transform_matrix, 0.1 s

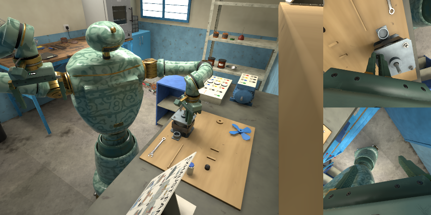R 318 -278 316, 0 0 -100, 0 -100 0, 110. L 455 269 118, 0 1 -100, -99 14 0, 9. Base. Camera 946 -193 633, -71 44 -56, 51 86 3
right matrix: 1.000 0.001 -0.001 0.318 0.001 -1.000 0.000 -0.278 -0.001 0.000 -1.000 0.316; gripper: 0.110
left matrix: -0.137 -0.991 0.000 0.455 -0.991 0.137 0.005 0.269 -0.005 0.001 -1.000 0.118; gripper: 0.009
base: 0.000 0.000 0.000

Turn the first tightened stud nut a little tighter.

left matrix: -0.324 -0.946 0.001 0.456 -0.946 0.324 0.005 0.269 -0.005 0.001 -1.000 0.119; gripper: 0.000
